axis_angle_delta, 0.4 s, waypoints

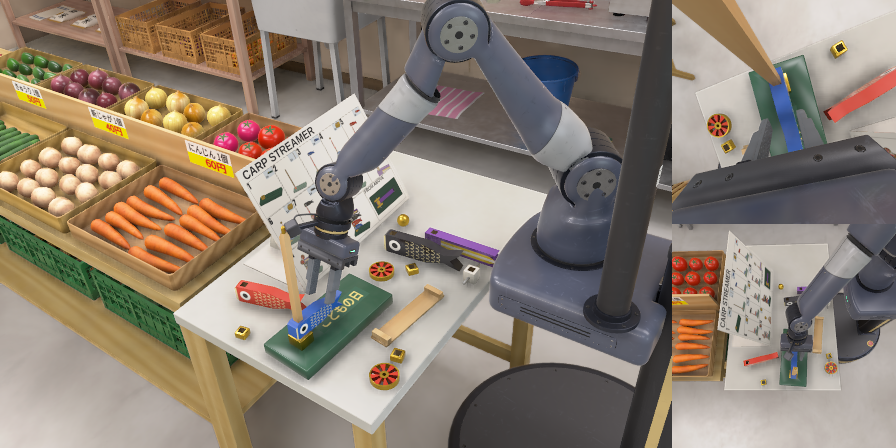R 417 347 107, 2 38 -92, 100 -7 -1, 38. Base. Camera -237 1032 948, 53 -61 -59, -79 -60 -10

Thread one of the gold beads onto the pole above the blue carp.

position: -3.8 -1.6 1.0; rotation: 0.89 0.07 0.45 11.3
base: 0.0 0.0 0.0
